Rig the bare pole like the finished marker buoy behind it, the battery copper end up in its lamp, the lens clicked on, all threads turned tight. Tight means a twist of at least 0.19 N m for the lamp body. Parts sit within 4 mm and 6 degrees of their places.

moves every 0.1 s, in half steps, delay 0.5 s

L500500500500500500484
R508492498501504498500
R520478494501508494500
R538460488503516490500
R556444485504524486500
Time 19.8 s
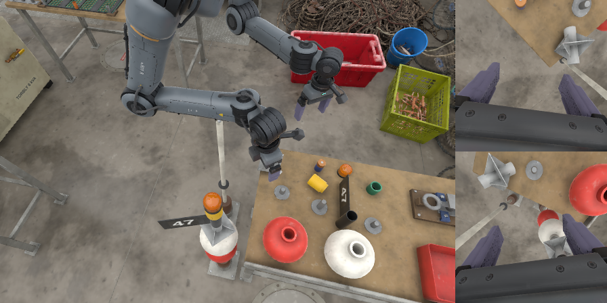C559 R530678345509600505539501408094e445630374 L576686401496599490408493460094e514635469

R566434479503526483500
R566432479504526481500
R568432480504528481500
R568432480501528482500
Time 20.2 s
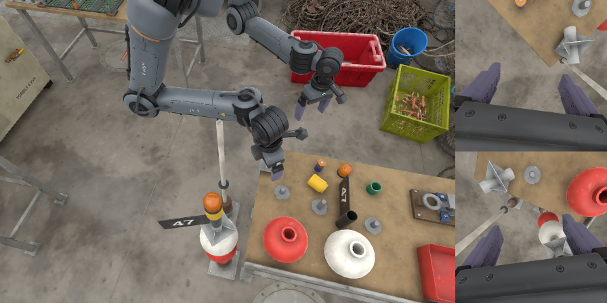C559 R534674344512599505534501406094e446631373 L576686401496599490408493460084e514635469

R567432478499528483500
R565432478500528481500
R555442482500522484500
R541458487498516487500
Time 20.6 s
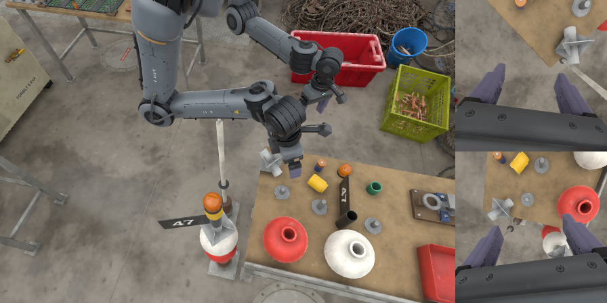C559 R548660340526597505515501401094e456634368 L576686401496599490408493460078e514635469

R524476491498510492500
R509490496499504497500
hold
hold
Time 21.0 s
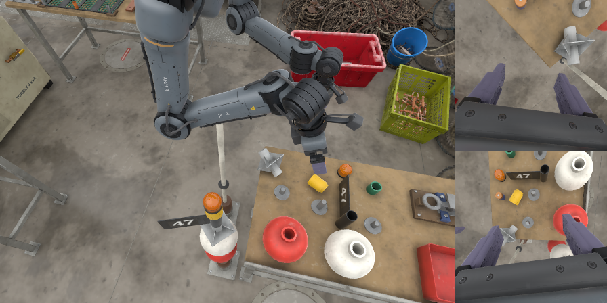C559 R562645336539592499494501400094e467636359 L576686401496599490408493460078e514635469

hold
hold
L503500499501504498500
L505500496500508496500
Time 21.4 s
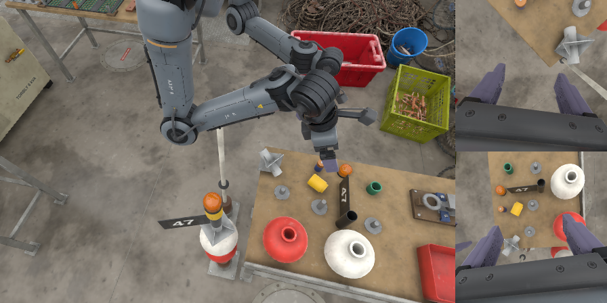C559 R567640334542590495488501401094e472636354 L576686401496599490408493460078e514635469

L508500495499514495500
L511500493500520493500
L515502490500524488500
R500500500 L518502490499530486500
L518502490500534484500
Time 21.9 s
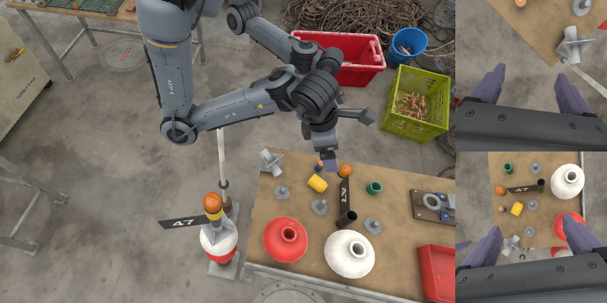C559 R567640334542590495488501401094e472636354 L576686401497600491408494462078e515635469

L523500486501540482500
L526500483502546480500e519496500
L527498482505550477500e520496498
L527498479507554476500e520498502
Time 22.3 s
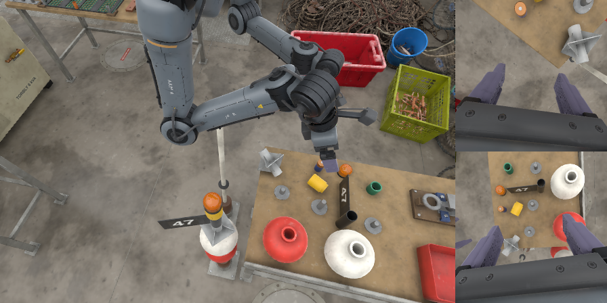C559 R567640334542590495488501401094e472636354 L579687399503600491403501478078e516635469

L530500478508558475500e522498506
L532498477510562471500e522496506
L531498476514566469500e524496507
L532498475517570468500e525496508
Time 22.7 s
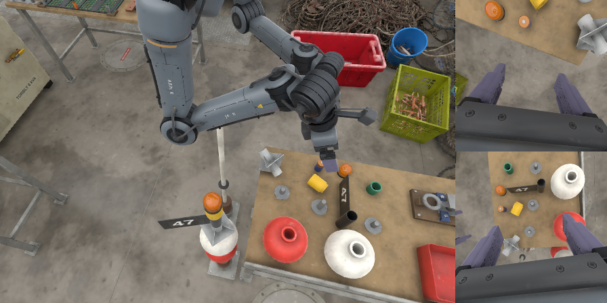C559 R567640334543590495488501401094e472636354 L584687396514599490402515510078e519634471

L533496473520572467500e525494508
L533496473521574466500e525494508
L528496473524578463500e526494511
L528498473528580461500e529492510
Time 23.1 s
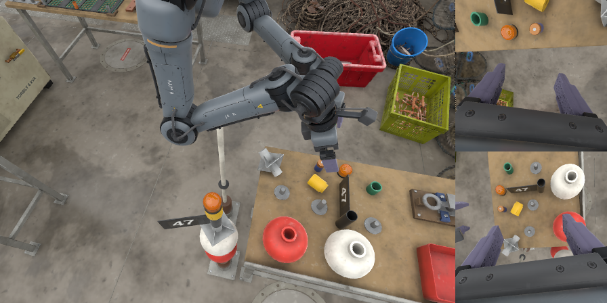C559 R567640334543590495488501401094e472636354 L591686391529595488421531554078e524634471

L528498473531578460500e530490509
L525498473535578458500e530490509
L523500474537578457500e529490510
L521502477539578456500e529490513
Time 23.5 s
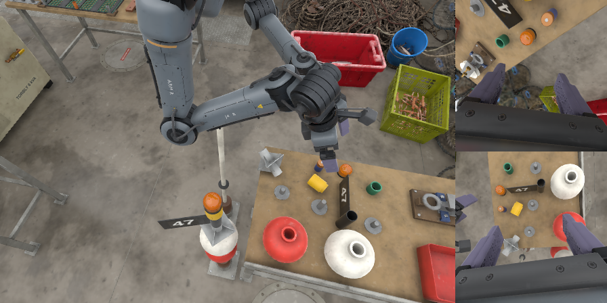C559 R567640334543590495488501401094e472636354 L598686385544588482472533590078e530632473

L521500477541578452500e529488513
L518504483543578451500e529488513
L515506483543576451500e529488513
L514508488544574450500e529486513
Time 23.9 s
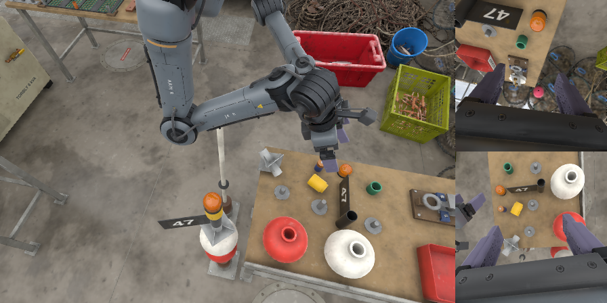C559 R567640334542590495488501401094e472636354 L604685379557578473537506593078e536630475

L513508489545572448500e528484512
L511510493544568450500e528484512
L510512499544566450500e527486514
L510514503543566449500e527484514
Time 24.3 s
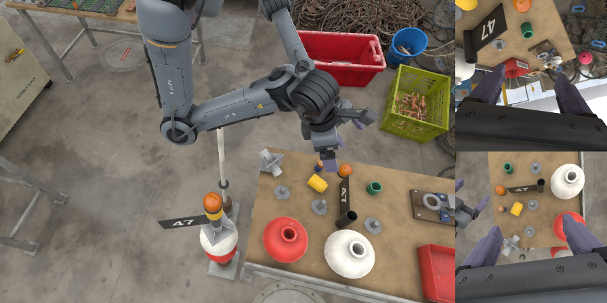C559 R567640334542590495488501401094e472636354 L608686375563567461576460552078e543628478

L509514505541564448500e525484513
L509516508540560449500e523484512
L507516511539558451500e523484512
L508516514536554452500e522484513
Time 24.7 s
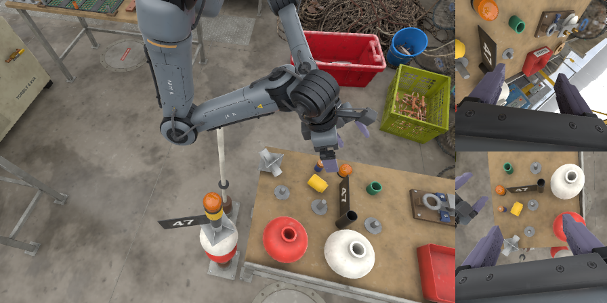C559 R567640334542590495488501401094e472636354 L611688373562559449564424490078e549624481

L507516516535552453500e522484511
L507518519532550454500e521484512
L507516523530548458500e519484511
L507514523528544461500e516486512
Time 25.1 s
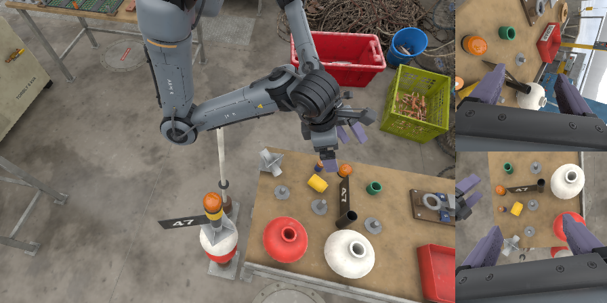C559 R567640334542590495488501401094e472636354 L613692374557554438516419443078e555621484

L507514523524540463500e515486509
L507514523522538464500e515488509
L507512523520534467500e514488508
L506510520519530472500e512488507
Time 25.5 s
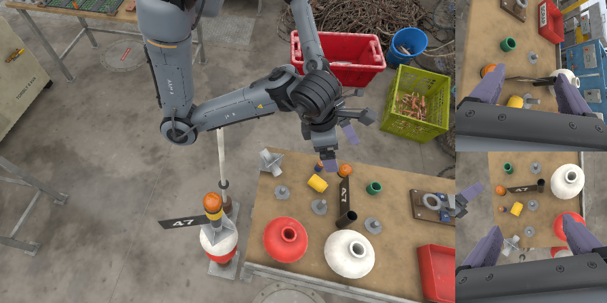C559 R567640334542590495488501401094e472636354 L615695378550553431464441428078e560617486

L506510520516528477500e510490506
L506508520512524479500e508492507
L506506518511520481500e509492505
L502506513509516485500e507494504
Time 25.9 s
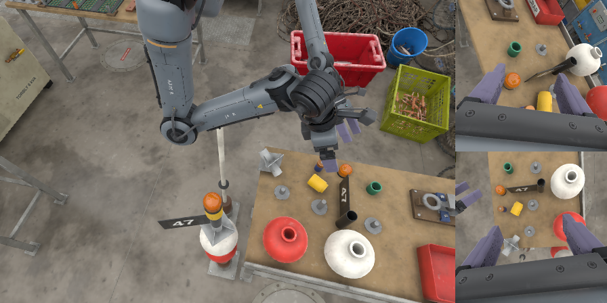C559 R567641334542590495488501401094e472636354 L616698384543553427430469436078e563614489

L502504508506512490500e503496502
L503502507505510491500
L502502504
L501500503501502498500
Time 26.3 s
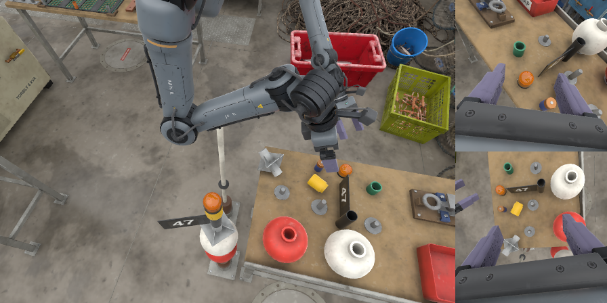C559 R567640334543590495488501401094e472636354 L617700388538555426415490449078e565612491

hold
L500500500
hold
hold
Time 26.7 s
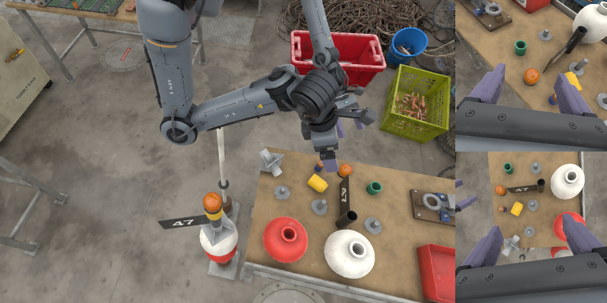C559 R567640334543590495488501401094e472636354 L618701390536556425410500457078e566611491

hold
B500499498
B498496490
B496490476
B493484462
B491479451
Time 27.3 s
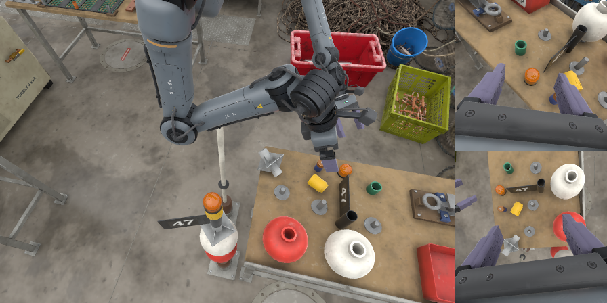C559 R567640334542590495488501401094e472636354 L618701390536556425410500457078e566610491

B489476441
B487473434
B486470429
B485470427
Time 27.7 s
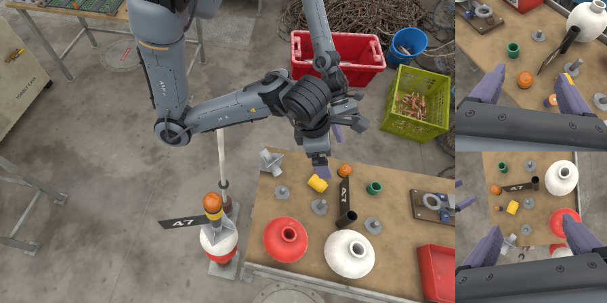C559 R560641328542590493483501401094e468636353 L614701381532556424408500462078e567610487

B486471428
B487472433
B488475440
B490479448
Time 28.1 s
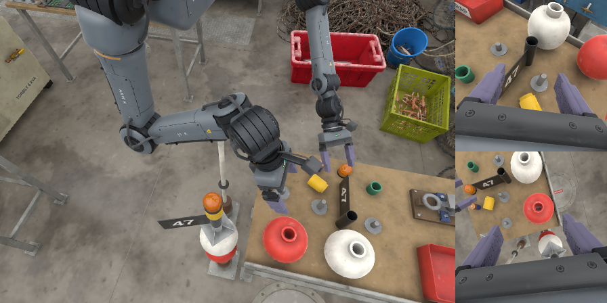C559 R532640305540590485465501406094e448636348 L595701348517556419402500479078e569610462

B493484459
B495489472
B498494487
hold
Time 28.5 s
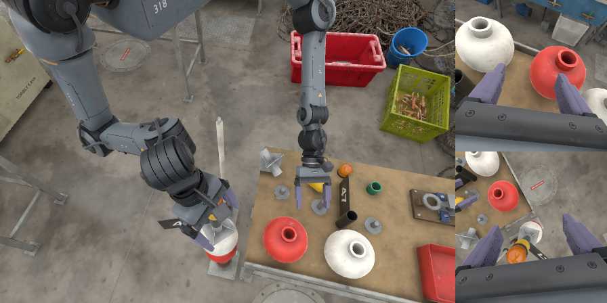C559 R495640286536590477446501416094e421636346 L565701314499556417400500501078e564610431

hold
hold
hold
hold
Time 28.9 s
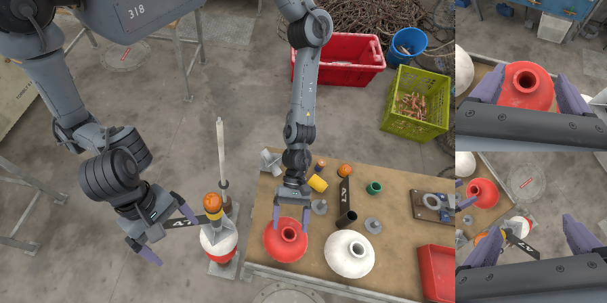C559 R474640280533590473437501423094e406636348 L547701300490556418401500512078e559610414

hold
L503516490500498500500
L506532478500496500500
L502536478
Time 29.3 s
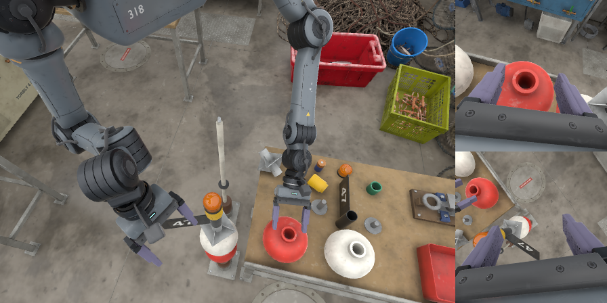C559 R475640280533590473437501423094e405636348 L548701300490556418401500512078e558610413

L500534484500498500500
L502522492
hold
L502500501
hold
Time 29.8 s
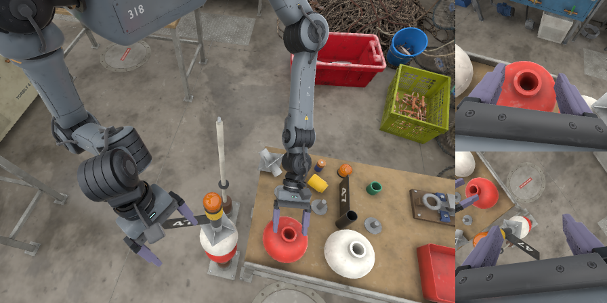C559 R475640280533590473437501423094e405636348 L548705298491556418401500511078e554612410

L500500500500500500460
L500500500500500500460
L500500500500500500460
hold
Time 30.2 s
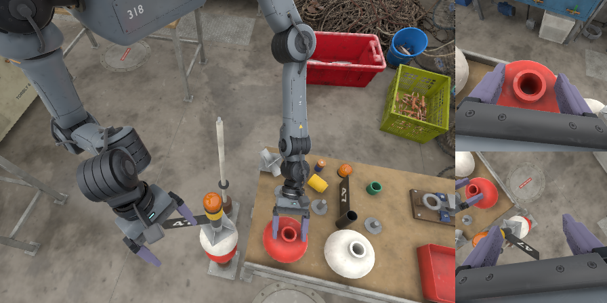C559 R475640280533590473437500423094e405636348 L549709296492556417400500510078e547615405

L500500500500500500460
L500500500500500500460
L500500500500500500490
L500500500500500500490
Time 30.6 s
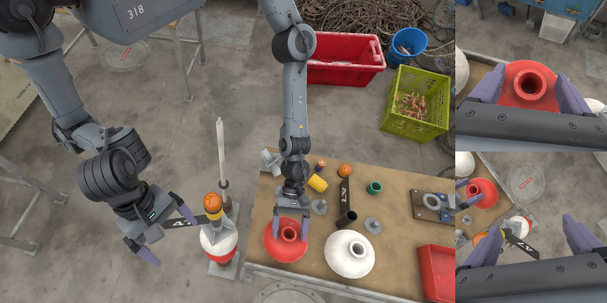C559 R475640280533590473437501423094e405636348 L549709296492556417400500510073e547615405

L500496500500500500490
L500478500
L501452498
L501422503
L498400508499504502500
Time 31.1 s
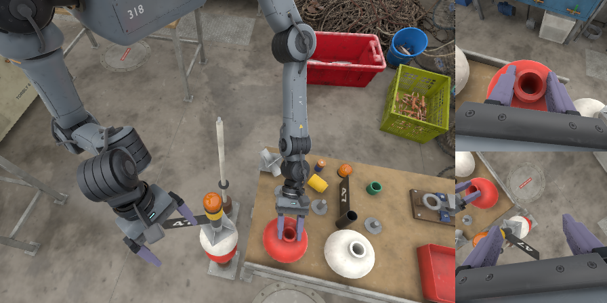C559 R475640280533590473437501423094e405636348 L549709296492556417400500510047e547615405

L494392513499506502500
L492394516500508500500
L489394519500508500500
L488394521499508502500
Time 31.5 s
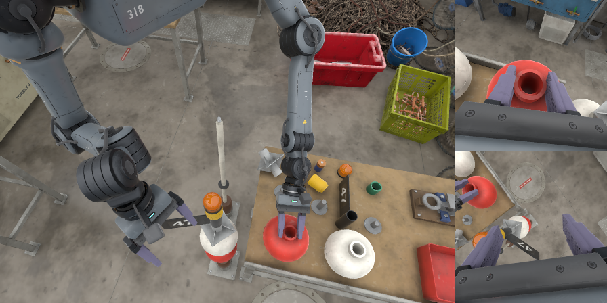C559 R475640280533590473437501423094e405636348 L549703296492556418400500509047e553612408

L489396522499508502500
L490396520498508499500
L490394520498510499500
L492396521499510502500
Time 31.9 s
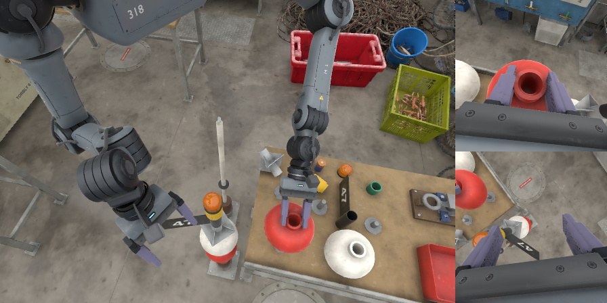C559 R475640280533590473437501423094e405636348 L547679299489557418401500514047e569601417

L495396520499508502500e528440526
L495396520500508500500
L495394520500508500500
L495394520499508502500
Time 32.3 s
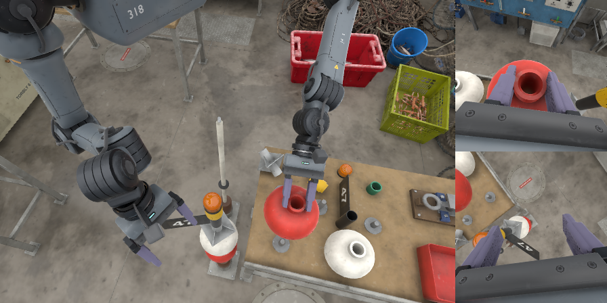C559 R475640280533590473437501423094e405636348 L544656304484556419402500519047e579589426

L495394520499508502500
L495394520500508500500
L497394521500508500500
L497394521500508500500e507440519
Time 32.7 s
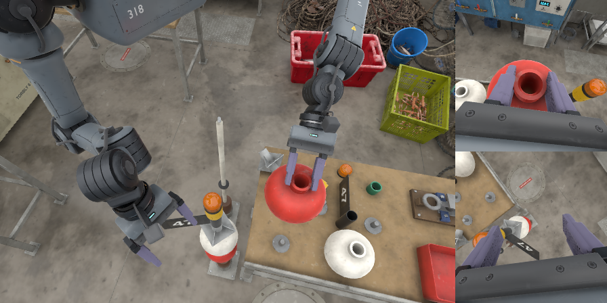C559 R475640280533590473437501423094e405636348 L543634309479557420403500526047e585576432

L495394520500508500500e506442518
L495394520499508502500e504446521
L497394521499508502500
L498398520498506499500
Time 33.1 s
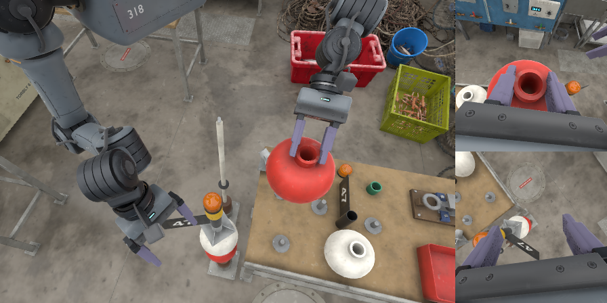C559 R475640280533590473437501423094e405636348 L541611314474557422405500531047e588565438

L497416517498506499500
L496440511
L500468504
L500490500
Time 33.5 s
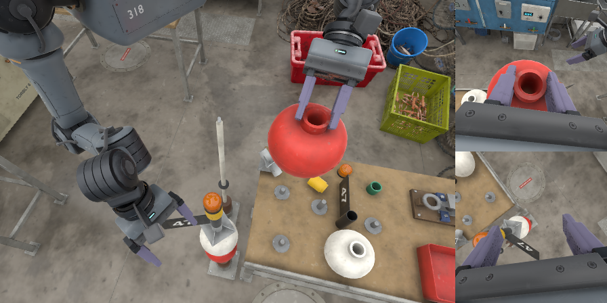C559 R475640280533590473437501423094e405636348 L540588320469556423407500537047e589552442

hold
hold
hold
hold
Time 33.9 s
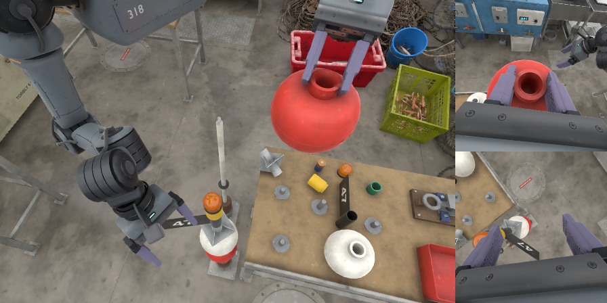C559 R475640280533590473437501423094e405636348 L539572323467556424408500540047e589544445

hold
L503498499
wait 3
B497500501
B490501503
B478501505
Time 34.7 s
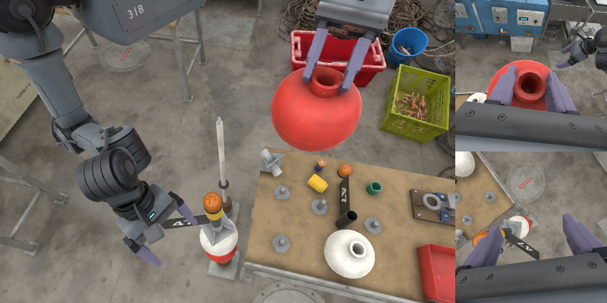C559 R475640280533590473437501423094e405636348 L539571323467556424408500540047e589544445

B467501508
B457501510
B449502512
B442502514
B438502516
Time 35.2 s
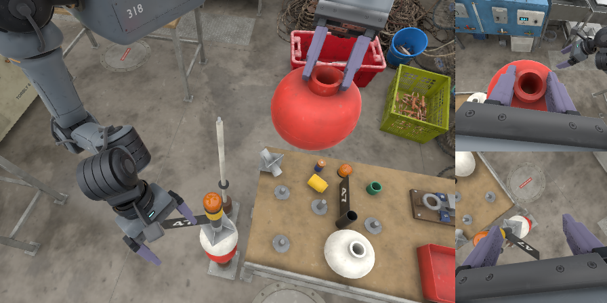C559 R474640281533590473437501422094e404636349 L539571324467556424408500540047e587544447

B435502516
L500500500 B435502515
B438501515
B442501515
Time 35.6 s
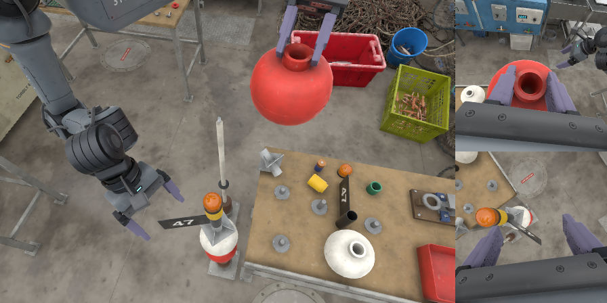C559 R465640295534590474439501421094e393636361 L529571340470556423407500537047e574544464

B448502513
B456502511
B465501508
B475500506
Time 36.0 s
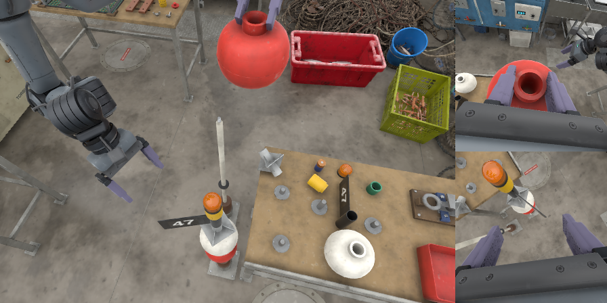C559 R451640316535590476443501418094e376636378 L512571364473556422405500532047e551544490

B486500503
L501498498500502500500
hold
hold
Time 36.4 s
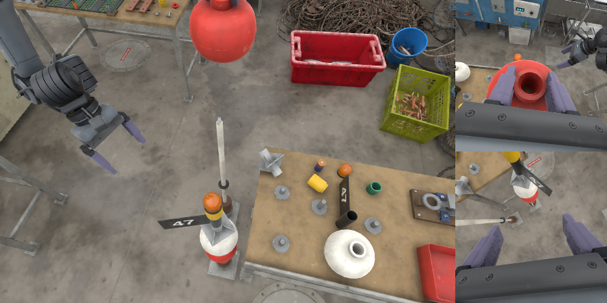C559 R438641333536590478446501416094e361636392 L497572384477556421404500528047e531544511

hold
hold
hold
R500504500 L500502500
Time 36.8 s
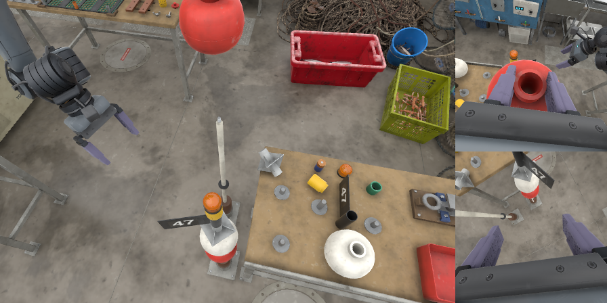C559 R434640338537590478447501415094e356636396 L492572389477556420404500528047e525544517

R500512500e500512500 L500510500e500512500
R500520500e499524497 L500520500e500522500
R500528500e499532497 L500528500e500530500
R500534500e500536500 L500534500e500536500
R500544500e501540503 L500544500e500542500
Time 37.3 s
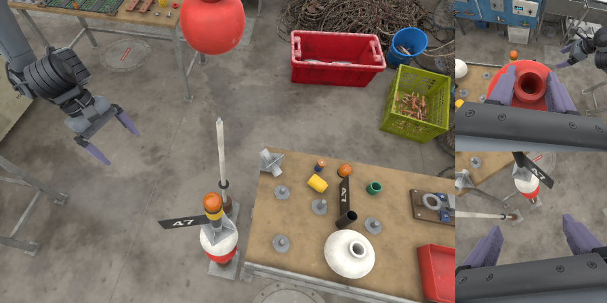C559 R434640338537590478447501415094e356636396 L493572389477556421404500528047e525544516

R500552500e502542508 L500550500e501546503
R500550500e502542508 L502548501e499544502
R500544500e501542503 L502544501e499542502
R501540498e500542500 L500540500e500542500
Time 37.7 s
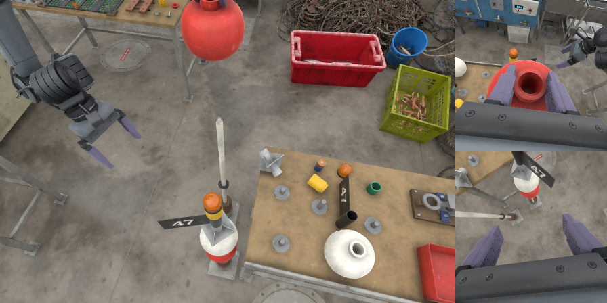C559 R434646338537590478447501415094e356640396 L493577389477556421404500528047e525548516

R500540500e500542500 L500540500e500542500
R500540500e500542500 L500540500e500542500
R500542500e500542500 L500540500e500542500
R500540500e499542497 L500538500e500540500
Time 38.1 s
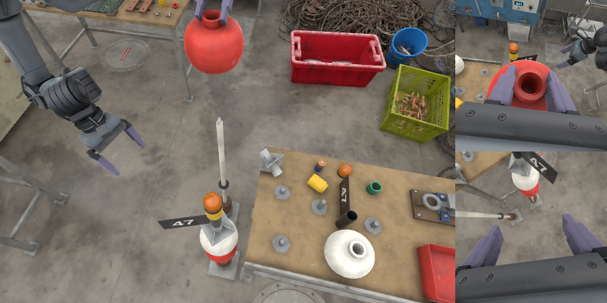C559 R434657338537590478447501415094e356649398 L493588389477556421404500528047e525558517

R500540500e499542497 L500538500e500540500
R501542498e500542500 L500542500e500542500
R500540500e500540500 L500540500e500542500
R500540500e500540500 L500540500e500540500
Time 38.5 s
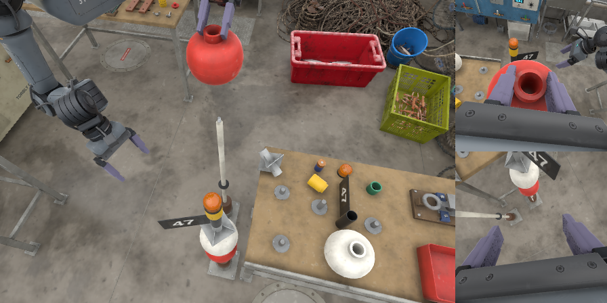C559 R434666338537590478447501415094e356659398 L493597389477556421404500528047e525567517

R500540500e498540499 L500538500e500540500
R500542500e500540500 L502538501e500540500
R500538500e501540498 L502538501e500538500
R500538500e501540498 L500538500e500540500
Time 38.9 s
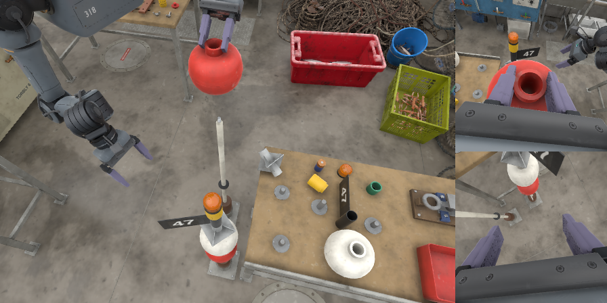C559 R434675338537590478447501415094e356668398 L493606389477556421404500528047e525577516

R501538498e501540498 L500538500e500540500
R500540500e500540500 L500540500e500540500
R502540501e500540500 L500540500e500540500
R500540500e500540500 L500538500e500540500
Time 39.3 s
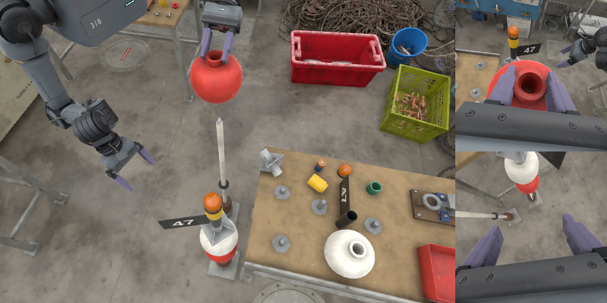C559 R434684338537590478447501415094e356677398 L493615389477556421404500528047e525586516

R500540500e500540500 L500540500e500540500
R500540500e500540500 L500538500e500538500
R500540500e500540500 L500538500e500538500
R500536500e499540495 L502534501e500538500
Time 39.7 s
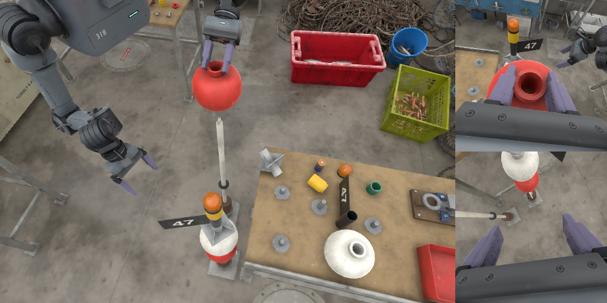C559 R434693338537590478447501415094e356686398 L493624389477556421404500528047e525595517

R500528500e498540487 L500528500e500536500
R501518498e499530490 L500518500e500524500
R501510498e500514496 L500508500e500512500
hold
